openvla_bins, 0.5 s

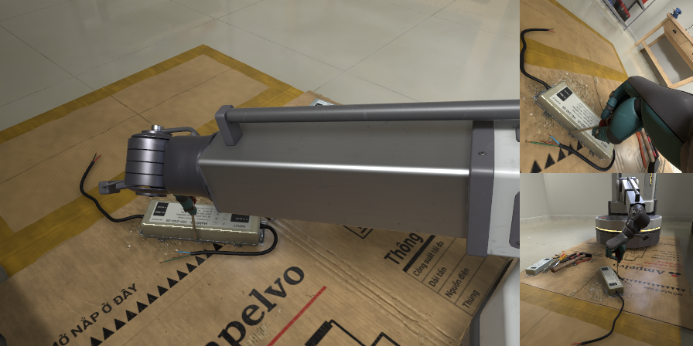R -121 36 740, 14 65 75, -1 -76 66, 6, tips 14 15 124, 20 35 103, 4 37 102, -9 23 77, -17 29 64. Camera 655, 0 -73 -68

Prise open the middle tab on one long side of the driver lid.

121 130 126 131 76 80 0 130 128 128 126 128 129 128 128 128 128 128 128 128 128 128
